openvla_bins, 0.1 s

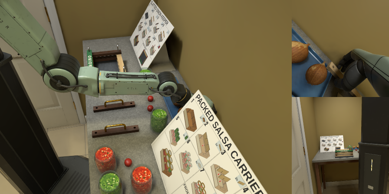R 228 100 883, 19 83 53, 95 -29 11, 33, tips 19 30 148, 31 82 150, 8 82 149, -13 49 80. Base. Camera 711, 2 -73 -68

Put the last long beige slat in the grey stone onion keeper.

129 132 127 128 128 127 76 128 128 128 128 128 128 128 128 128 128 128 128 128 128 128
